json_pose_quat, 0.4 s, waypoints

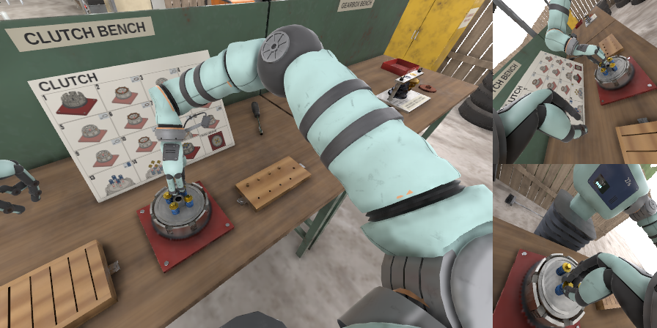R 478 -76 125, 0 0 -100, -89 46 0, 8, tips 14 31 103, 19 50 104, 5 52 105. L 478 178 221, 0 -1 -100, -61 79 -1, 5, tips 13 -27 105, 13 -52 106, 6 -37 62. Base. Head -29 41. Camera 120 -38 547, 59 -37 -71, -48 -87 5
{"right": {"position": [0.478, -0.076, 0.125], "rotation": [0.002, 0.519, -0.855, 0.001], "gripper": 0.008, "thumb": [0.014, 0.031, 0.103], "index": [0.019, 0.050, 0.104], "middle": [0.005, 0.052, 0.105]}, "left": {"position": [0.478, 0.178, 0.221], "rotation": [0.001, 0.324, -0.946, 0.004], "gripper": 0.005, "thumb": [0.013, -0.027, 0.105], "index": [0.013, -0.052, 0.106], "middle": [0.006, -0.037, 0.062]}, "base": [0.000, 0.000, 0.000], "head": [-0.509, 0.708]}

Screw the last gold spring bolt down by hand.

{"right": {"position": [0.476, -0.075, 0.125], "rotation": [0.000, 0.205, -0.979, 0.000], "gripper": 0.000, "thumb": [0.015, 0.043, 0.098], "index": [0.018, 0.044, 0.102], "middle": [0.004, 0.043, 0.101]}, "left": {"position": [0.477, 0.176, 0.221], "thumb": [0.013, -0.028, 0.105], "middle": [0.005, -0.037, 0.062]}}
